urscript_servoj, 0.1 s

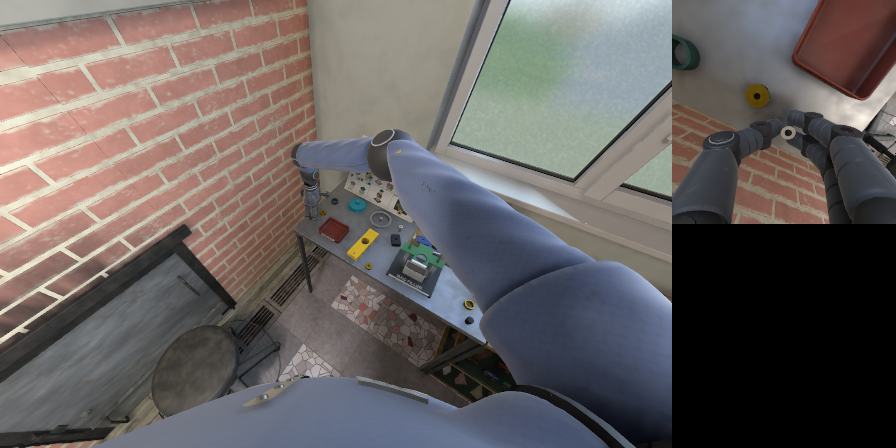R joints 80 -9 -122 42 -61 15 -24, 910 141 809, 0 0 -100, -99 14 0, 4, tips 0 -14 176, 15 12 178, -15 13 177. Torso joints 860. Base. Head 2 50. Camera 137 2 1671, 64 2 -77, 4 -100 0
servoj([1.4039, -0.1585, -2.1337, 0.7356, -1.0731, 0.2624, -0.4178])
rq_move(248)
set_thumb([0.000, -0.014, 0.176])
set_index([0.015, 0.012, 0.178])
set_middle([-0.015, 0.013, 0.177])
set_torso([0.860])
set_base([0.000, 0.000, 0.0000])
set_head([0.0357, 0.8729])

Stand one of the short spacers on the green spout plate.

servoj([1.4370, -0.1159, -2.1063, 0.8258, -1.0865, 0.2348, -0.3902])
rq_move(255)
set_thumb([0.000, -0.005, 0.173])
set_index([0.015, 0.006, 0.175])
set_middle([-0.015, 0.006, 0.175])
set_base([0.000, 0.000, 0.0003])
